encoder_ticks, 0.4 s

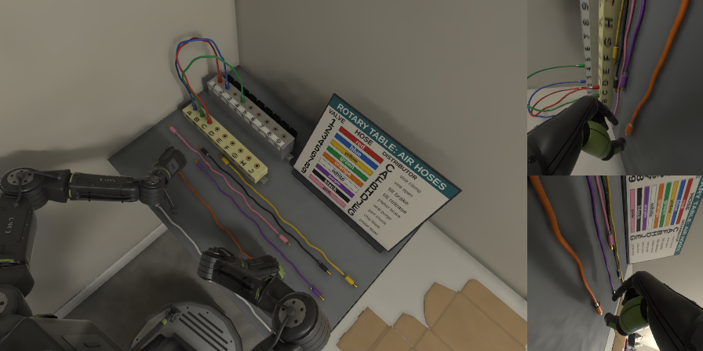R joints 93 9 -126 103 61 -107 97, 426 -167 42, -18 -71 -68, 97 -24 0, 13, tips 15 27 124, 15 67 125, 7 44 74, -10 40 66, -22 40 60. L joints 66 52 -90 102 12 -74 38, 555 349 39, 19 70 -69, -97 26 0, 14, tips 15 -27 124, 15 -67 125, 6 -44 74, -10 -41 66, -22 -39 59. Torso joints 456. Base. Camera 308 -190 1034, 35 23 -91, 57 -82 1
3105,2150,611,3223,2740,827,3152,13,15,27,124,15,67,125,7,44,74,-10,40,66,-22,40,60,2798,2645,1025,3211,2186,1201,2478,14,15,-27,124,15,-67,125,6,-44,74,-10,-41,66,-22,-39,59,456,0,0,2048

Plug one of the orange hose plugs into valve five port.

3104,2152,610,3224,2738,829,3154,13,15,27,124,15,68,125,7,44,74,-10,40,65,-21,40,59,2794,2645,1024,3209,2181,1203,2484,13,15,-27,124,15,-67,125,6,-44,75,-10,-41,66,-21,-39,59,456,0,0,2048
